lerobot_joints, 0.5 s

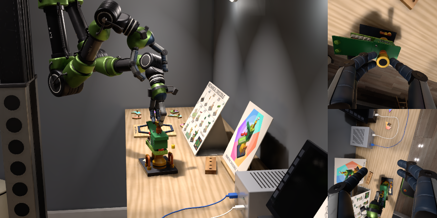R joints 46 2 140 37 -92 133, 423 -465 444, 33 -23 -92, -93 -26 -27, 65, tips 0 -42 145, 12 41 147, -12 41 146. L joints -45 20 79 20 -64 148, 459 -204 210, -1 1 -100, 28 -96 -1, 27, tips 0 24 145, 12 -20 146, -12 -20 146. Torso joints 817. Base. Camera 327 -1887 650, 9 97 -23, 100 -9 -1
{"right_j1.pos": 46.1, "right_j2.pos": 1.5, "right_j3.pos": 140.0, "right_j4.pos": 37.3, "right_j5.pos": -92.3, "right_j6.pos": 132.9, "right_grip.pos": 52, "right_thumb_x.pos": 0.0, "right_thumb_y.pos": -41.8, "right_thumb_z.pos": 145.2, "right_index_x.pos": 11.5, "right_index_y.pos": 40.9, "right_index_z.pos": 146.5, "right_middle_x.pos": -11.5, "right_middle_y.pos": 40.6, "right_middle_z.pos": 146.4, "left_j1.pos": -44.9, "left_j2.pos": 19.9, "left_j3.pos": 78.9, "left_j4.pos": 19.9, "left_j5.pos": -64.4, "left_j6.pos": 148.4, "left_grip.pos": 21, "left_thumb_x.pos": 0.0, "left_thumb_y.pos": 23.7, "left_thumb_z.pos": 145.2, "left_index_x.pos": 11.5, "left_index_y.pos": -20.0, "left_index_z.pos": 146.4, "left_middle_x.pos": -11.5, "left_middle_y.pos": -20.4, "left_middle_z.pos": 146.2, "t1.pos": 817.5, "forward.pos": 0.0, "left.pos": 0.0, "turn_left.pos": 0.0}

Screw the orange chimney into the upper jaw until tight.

{"right_j1.pos": 46.0, "right_j2.pos": 1.5, "right_j3.pos": 140.0, "right_j4.pos": 37.3, "right_j5.pos": -92.3, "right_j6.pos": 132.9, "right_grip.pos": 52, "right_thumb_x.pos": 0.0, "right_thumb_y.pos": -42.1, "right_thumb_z.pos": 145.2, "right_index_x.pos": 11.5, "right_index_y.pos": 41.7, "right_index_z.pos": 146.5, "right_middle_x.pos": -11.5, "right_middle_y.pos": 41.1, "right_middle_z.pos": 146.4, "left_j1.pos": -47.2, "left_j2.pos": 18.3, "left_j3.pos": 81.1, "left_j4.pos": 7.1, "left_j5.pos": -59.7, "left_j6.pos": 169.4, "left_grip.pos": 20, "left_thumb_x.pos": 0.0, "left_thumb_y.pos": 21.6, "left_thumb_z.pos": 144.3, "left_index_x.pos": 11.5, "left_index_y.pos": -19.9, "left_index_z.pos": 146.3, "left_middle_x.pos": -11.5, "left_middle_y.pos": -20.4, "left_middle_z.pos": 146.1, "t1.pos": 817.5, "forward.pos": 0.0, "left.pos": 0.1, "turn_left.pos": 0.0}
